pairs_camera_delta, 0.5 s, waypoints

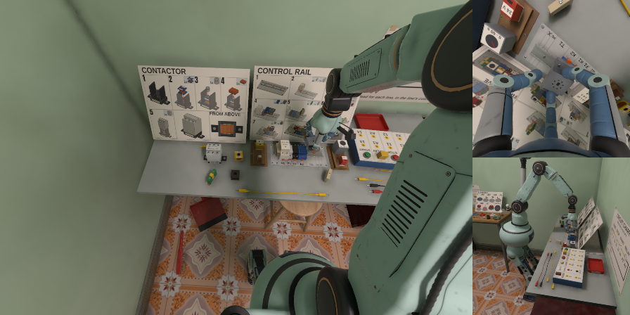R 306 -67 685, 9 50 86, -99 11 5, 39, tips 0 -25 146, 26 13 146, -25 14 146. Base. Camera 673, 0 -51 -86

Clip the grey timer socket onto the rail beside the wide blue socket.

position x=+32 y=+28 z=+56 rotation rx=+0.2 ry=+4.0 rz=+5.5 grip=-15 thumb thumb_x=+0 thumb_y=+0 thumb_z=+0 index index_x=-5 index_y=+0 index_z=-1 middle middle_x=+4 middle_y=-1 middle_z=-1
